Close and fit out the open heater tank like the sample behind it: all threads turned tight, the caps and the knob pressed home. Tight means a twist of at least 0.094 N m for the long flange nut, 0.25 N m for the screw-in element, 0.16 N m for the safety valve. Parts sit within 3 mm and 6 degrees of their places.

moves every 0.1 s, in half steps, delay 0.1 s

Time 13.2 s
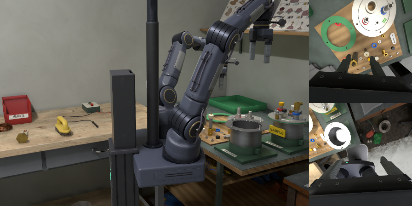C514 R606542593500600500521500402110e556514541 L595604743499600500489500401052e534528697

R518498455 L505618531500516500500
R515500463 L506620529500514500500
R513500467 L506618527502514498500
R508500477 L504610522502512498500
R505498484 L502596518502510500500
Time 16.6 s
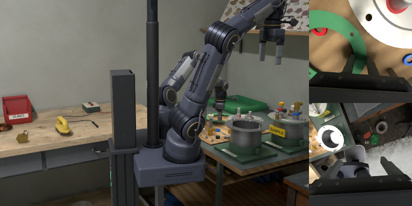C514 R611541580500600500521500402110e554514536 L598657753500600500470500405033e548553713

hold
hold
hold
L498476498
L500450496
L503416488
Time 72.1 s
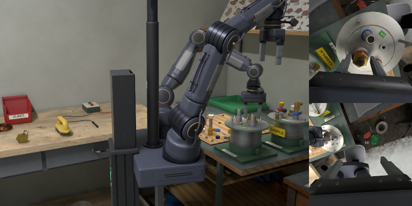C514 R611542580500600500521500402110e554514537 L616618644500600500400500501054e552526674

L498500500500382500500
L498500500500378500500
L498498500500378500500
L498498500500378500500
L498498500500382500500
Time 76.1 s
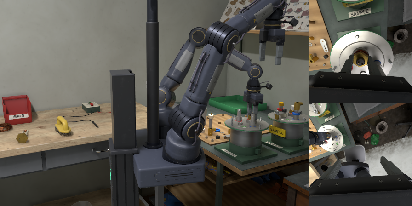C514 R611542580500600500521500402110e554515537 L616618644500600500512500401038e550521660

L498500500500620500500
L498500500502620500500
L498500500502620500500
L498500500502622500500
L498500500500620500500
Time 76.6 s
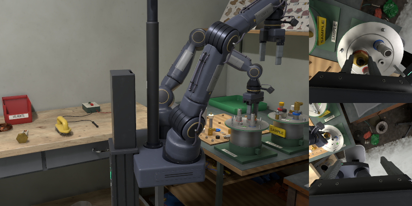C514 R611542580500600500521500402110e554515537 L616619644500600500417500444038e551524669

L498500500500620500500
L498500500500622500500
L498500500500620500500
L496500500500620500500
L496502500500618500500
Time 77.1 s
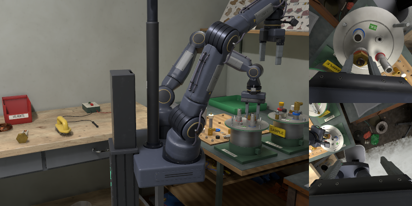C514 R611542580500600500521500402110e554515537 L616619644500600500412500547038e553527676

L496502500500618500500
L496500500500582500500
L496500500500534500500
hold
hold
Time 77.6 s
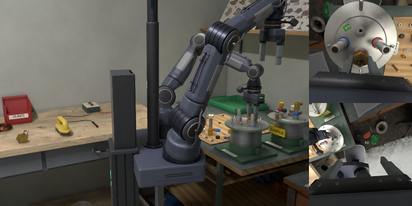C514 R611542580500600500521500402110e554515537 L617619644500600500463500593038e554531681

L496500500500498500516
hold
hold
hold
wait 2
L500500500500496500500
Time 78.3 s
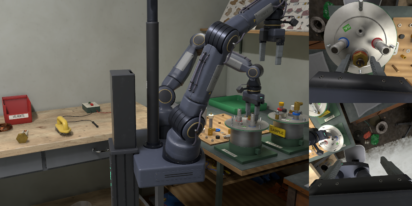C514 R611542580500600500521500402110e554515537 L616619644500600500463500593054e554531681

L498500500500462500500
L498498500500416500500
L498498500500388498500
L498498500500380498500
L498498500500380500500
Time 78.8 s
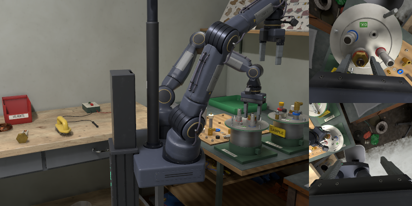C514 R611542580500600500521500402110e554515537 L616619644500600500416500554054e553528678

L498498500500378500500
L498498500500380500500
L498498500500380500500
L498498500500382500500
L498500500500378500500
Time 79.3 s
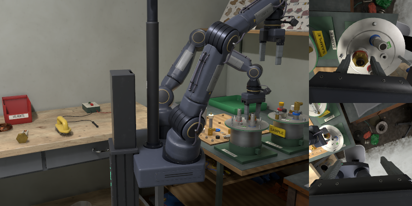C514 R611542580500600500521500402110e554515537 L616619644500600500413500450054e552525671

L498500500500380500500
L498498500500382500500
L498498500500382500500
L498498500500378500500
L498500500500382500500
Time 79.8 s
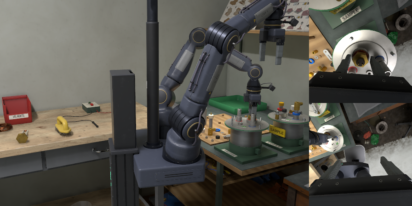C514 R611542580500600500521500402110e554515537 L616619644500600500505500400054e550522663

L498500500500382500500
L498498500500380500500
L498498500500380500500
L498498502500380498500
L498498502500378498500
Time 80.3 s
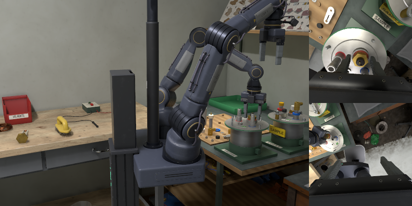C514 R611542580500600500521500402110e554515537 L616619644500600500590500457054e550521654

L496498500500378500500
L496500500500380500500
L498500500500382500500
L498500500500384500500
L498498500500422500500
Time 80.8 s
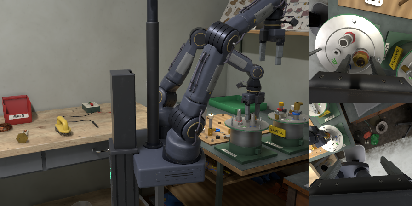C514 R611542580500600500521500402110e554515537 L616619644500600500579500561054e549520643

L498498500500466500500
L498498502
hold
L498498502500500500460
L498498500500500500460
L498500500500500500460
hold
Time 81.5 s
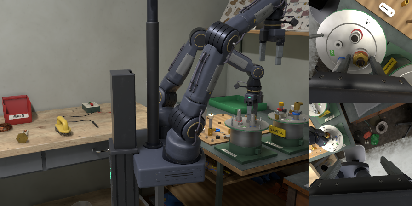C514 R611542580500600500521500402110e554515537 L616619644500600500562500579054e549521640

L498500500500500498460
L498498500500500498462
L498498500500502500500
L498498500500536500500
L498498500500580500500
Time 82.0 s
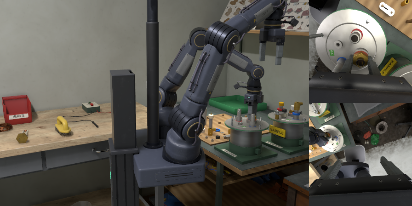C514 R611542580500600500521500402110e554515537 L616619644500600500562500578038e549521640

L498498500500606500500
L498498500500614500500
L498498500500612500500
L498500500500612500500
L498500500500614500500
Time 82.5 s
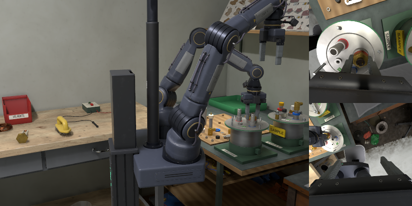C514 R611542580500600500521500402110e554515537 L616619644500600500600500502038e549520649

L498500500500612500500
L498500500500612500500
L498500500500612502500
L498500500500610502500
L498500500500614502500
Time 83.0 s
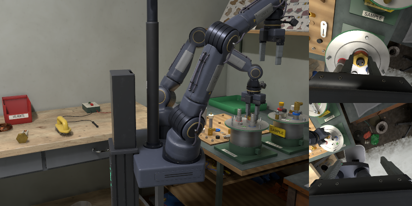C514 R611542580500600500521500402110e554515537 L616619644501600501554500416038e550521658

L498500500500612502500
L498500500500612502500
L498500500500616500500
L498500500500614500500
L498500500500614500500
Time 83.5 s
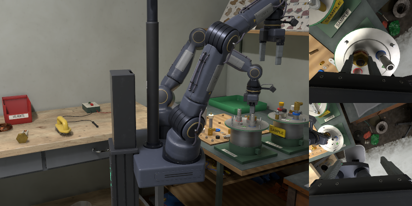C514 R611542580500600500521500402110e554515537 L616619644500600500456500410038e551523666

L498500500500612500500
L498500500500614500500
L498500500500612500500
L498500500500592500500
L498500500500566500500
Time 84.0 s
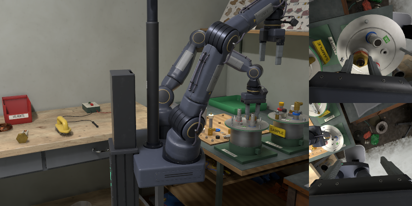C514 R611542580500600500521500402110e554515537 L616619644500600500402500481038e552526673

L498500500500552500500
L498500500500548500500
L498500500500546500500
L498500500500546500500
L498500500500532500500
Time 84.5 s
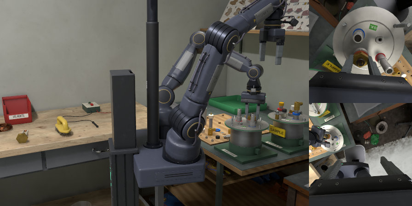C514 R611542580500600500521500402110e554515537 L616619644500600500409500542038e553528677

hold
hold
L498500500500504500510
L498500500500504500506
hold
hold
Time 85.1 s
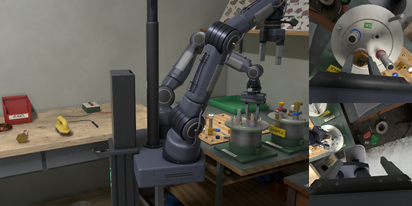C514 R611542580500600500521500402110e554515537 L616619644500600500415500553038e553528678

hold
L498500500
hold
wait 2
L498480500
L498460502
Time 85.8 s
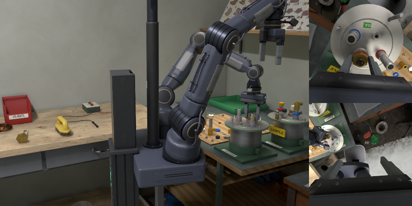C514 R611542580500600500521500402110e554515537 L616619644500600500416500554044e553529678

L493436513500496498500
L485426531500492500500
L470436564500484500500
L460458593500476500500
L455482609500472500500
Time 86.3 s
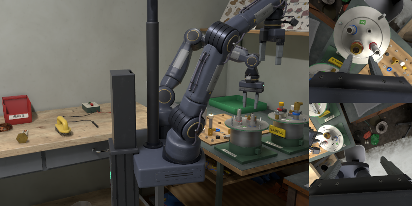C514 R611542580500600500521500402110e554515537 L614605651500600500413500549044e544524680

L452498614500472500500
L452512612500472500500
L452518610500472500500
L455524609500472502500
L455530609502472502500
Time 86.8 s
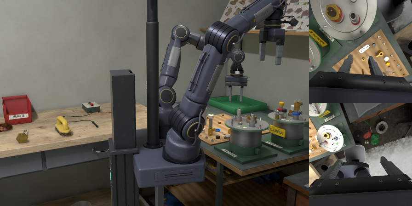C514 R611542580500600500521500402110e554515537 L602605680501600500403501526044e528520686

L455536609502472500500
L455540609500472500500
L455544605500474500500
L457550603502474500500
L457556599502474500500
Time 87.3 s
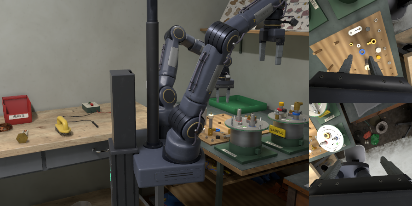C514 R611541580500600500521500402110e554515537 L590615708500600499400500501044e523521691

L460562595500476500500
L465566579500480500500
L475564560502484498500
L485554535502490498500
L493536515
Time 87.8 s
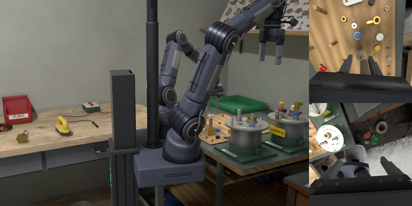C514 R611541580500600500521500402110e554515537 L581632731500600500402500481044e526527699

L496520504
hold
hold
hold
hold
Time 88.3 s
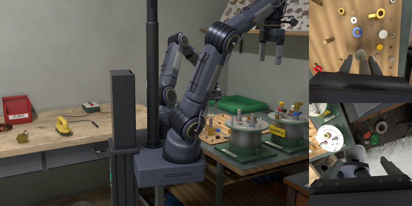C514 R611541580500600500521500402110e554515537 L580637733500600500402500479044e528529701

hold
L500498496
hold
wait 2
L498508498
L498518498
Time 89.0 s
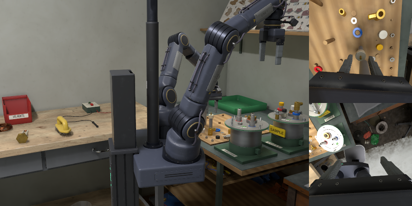C514 R611541580500600500521500402110e554515537 L581637733500600500402500479044e528529701

L498528498
L500528498
L498522498
L498512498
L498504500
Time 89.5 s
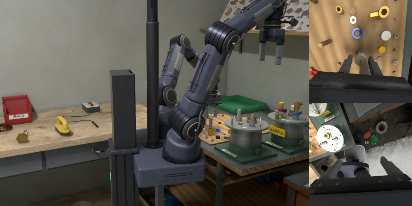C514 R611542580500600500521500402110e554515537 L581644733500600500402500479044e530532703

hold
hold
hold
L498498498500500502460
L498498498500500502460
L498498498500500500460
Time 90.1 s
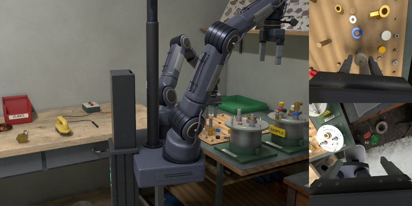C514 R611541580500600500521500402110e554515537 L581644733500600500402500479044e531532704

L498498498500500498462
hold
hold
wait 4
L500478498
L500452498
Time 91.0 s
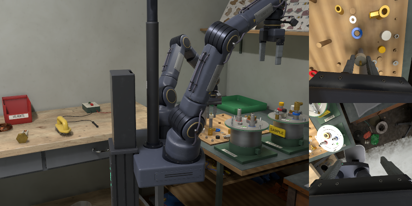C514 R611541580500600500521500402110e554515537 L581644733500600500402500479031e531532704

L500414498
L501390494
L510380473
L523390444500500500500
L531404422
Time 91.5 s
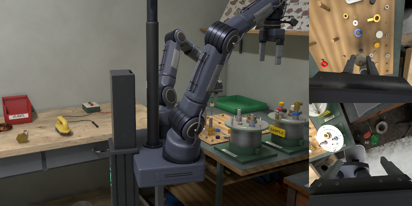C514 R611541580500600500521500402110e554515537 L582622731500600500402500479031e523524696

L534410407
L533422398
L533428394
L534434388
L532440386
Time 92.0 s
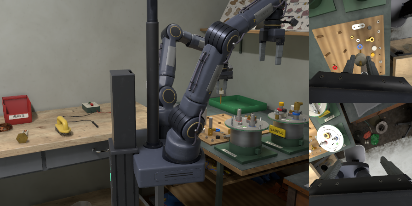C514 R611542580500600500521500402110e554515537 L591600707500600501402500479031e518518687

L528446384498502500500
L524450378
L519460375
L517468373
L513480371
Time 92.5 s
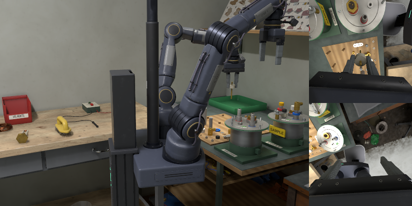C514 R611542580500600500521500402110e554515537 L598586675500600500402500480031e521516683

L509496372500502500500
L505524374
L500550386
L497574415
L497586446
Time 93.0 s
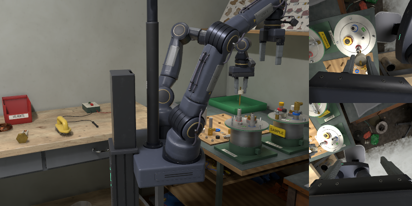C514 R611542580500600500521500402110e554515537 L601589643500600501402500481031e531517677

L498572476
L497550492
L498524500
hold
hold
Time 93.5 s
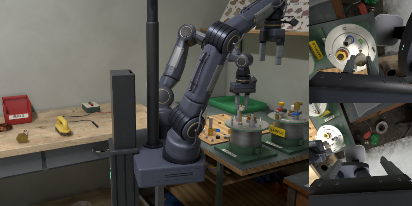C514 R611542580500600500521500402110e554515537 L600605635500600500402500481031e539519675

hold
hold
hold
L496498502
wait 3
L498510502
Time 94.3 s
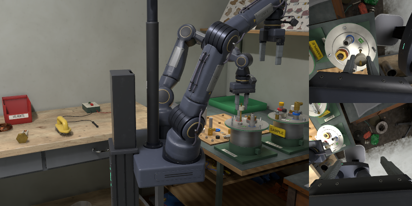C514 R611542580500600500521500402110e554515537 L600605636500600500402500481031e538519675

L498522502500502500500
L498534502
L498542502
L498546500
L498546500
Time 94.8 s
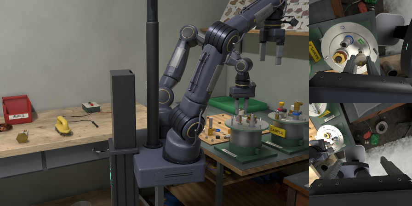C514 R611542580500600500521500402110e554515537 L600612636500600500402500482031e541520675

L498538500
L498526500
L498516500
L498512500
L498506500
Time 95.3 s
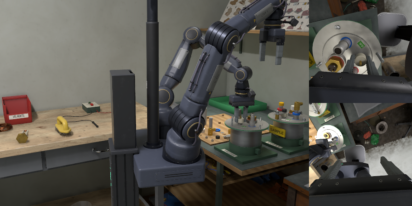C514 R611542580500600500521500402110e554515537 L600621636500600500402500482031e545522674

hold
hold
L498498500
hold
hold
hold
L498498500500500500511
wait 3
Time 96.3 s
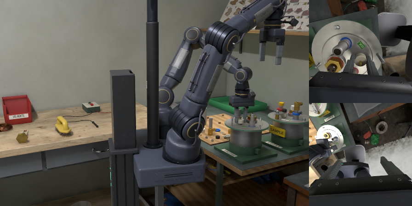C514 R611542580500600500521500402110e554515537 L600621636500600500402500482031e545522674

hold
L498500500
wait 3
L498482502
L497460506
L499430516
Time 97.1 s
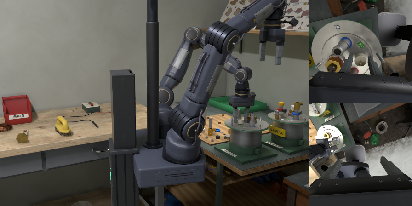C514 R611542580500600500521500402110e554515537 L600620636500600500402500482042e545522675

L499410534
L501420564
L502442593
L505480611
L506510619
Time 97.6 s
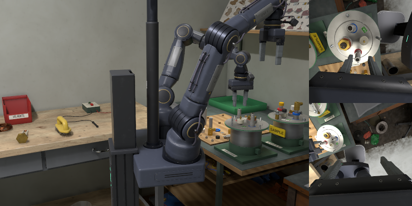C514 R611542580500600500521500402110e554515537 L601602649500600500402500482042e533518679

L504536615
L504552613
L503564605
L503572601
L504576591
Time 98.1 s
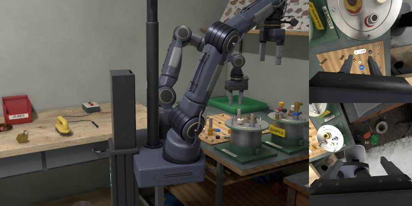C514 R611542580500600500521500402110e554515537 L603612679499600500402499482042e532521686

L503584587
L501590580
L502594570
L501594554
L501588538
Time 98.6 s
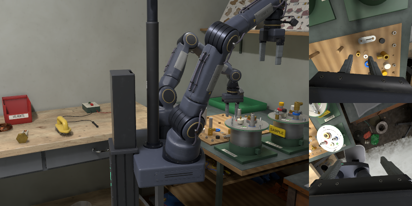C514 R611541580500600500521500402110e554515537 L604635701499600500402499482042e540530696

L500566520
L499542510
L498518500
L498504498
hold
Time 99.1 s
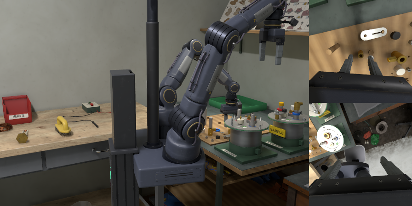C514 R611541580500600500521500402110e554515537 L604650707500600500402500482042e547538700

hold
hold
L498498498
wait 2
L498508498
L498520496
L498528498
L498528500
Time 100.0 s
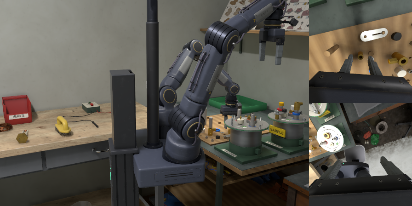C514 R611541580500600500521500402110e554515537 L604653706500600500402500482042e548539700

L498522500
L498514500
L498506498500500498500
hold
hold
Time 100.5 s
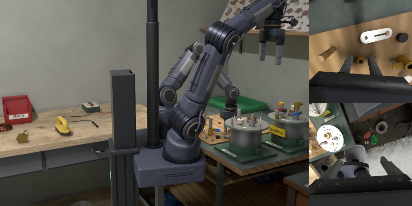C514 R611542580500600500521500402110e554515537 L604658706500600500402500482042e550542701

hold
L498498500500500500460
hold
hold
hold
hold
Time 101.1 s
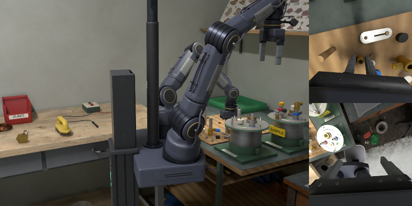C514 R611541580500600500521500402110e554515537 L604658706500600500402500482018e550542701

hold
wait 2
L498478496
L497454490
L494422471
L490400453
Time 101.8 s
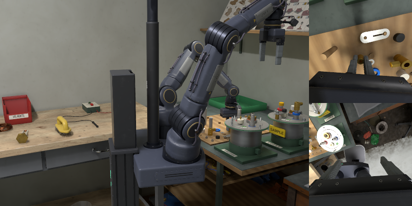C514 R611542580500600500521500402110e554515537 L604654706500600500402500482017e548539700

L487392437
L484392424
L481400416
L482404410500502502500
L480410408
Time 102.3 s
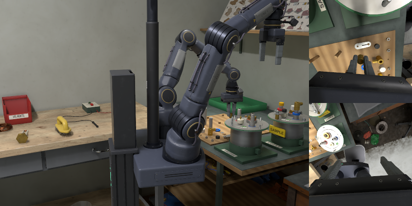C514 R611542580500600500521500402110e554515537 L601627689501600500402501482017e535524690

L480416404
L478420400
L479426396
L477432390498502500500
L476442384
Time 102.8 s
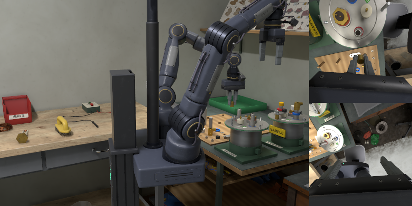C514 R611542580500600500521500402110e554515537 L596605663500600501402500483017e525517682

L474460381
L476482382
L482522406500502500500
L485552435
L491558465
